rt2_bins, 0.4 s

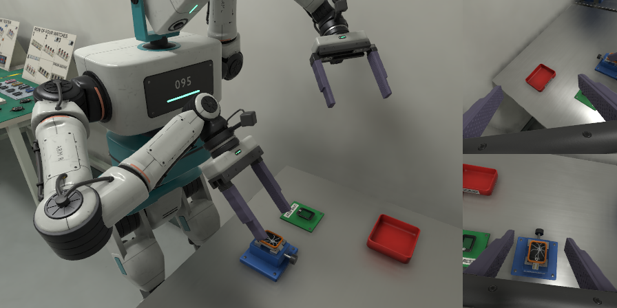R 459 -47 107, 68 8 -73, 12 -99 0, 86. L 459 272 279, 66 -41 -63, -59 -80 -10, 128. Base. Camera 726 -462 556, -58 63 -52, 73 68 1

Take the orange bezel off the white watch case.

0 130 127 118 128 128 128 159 128 128 128 128 128 128 0 128 128 128
